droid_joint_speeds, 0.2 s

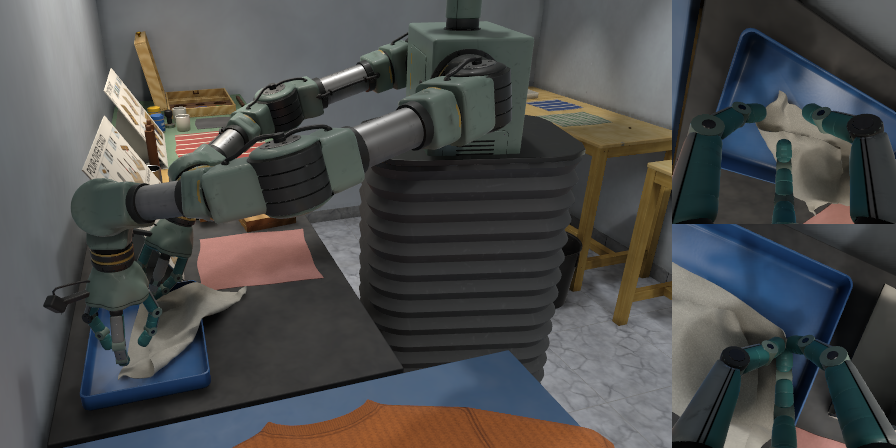R joints 76 -13 -100 49 -131 63 -43, 626 178 41, 40 24 -89, 16 -97 -18, 0, tips 0 -7 147, 9 6 148, -6 4 147. L joints 82 40 -97 60 -116 87 -22, 617 364 58, 6 0 -100, 95 -31 5, 42, tips 0 30 147, 25 -14 147, -25 -15 147. Torso joints 366. Base. Camera 307 1110 607, -3 -91 -42, -100 4 -1

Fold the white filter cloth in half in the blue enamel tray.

[0.00, 0.00, 0.00, 0.00, 0.00, 0.00, 0.00, 0.97, 0.000, 0.000, 0.000, 0.000, 0.000, 0.000, 0.000, 0.000, 0.000, -0.03, -0.16, 0.07, -0.36, 0.03, 0.15, 0.67, 0.70, 0.000, 0.000, 0.000, 0.000, 0.000, 0.000, 0.000, 0.000, 0.000, 0.000, 0.000, 0.000, 0.00]
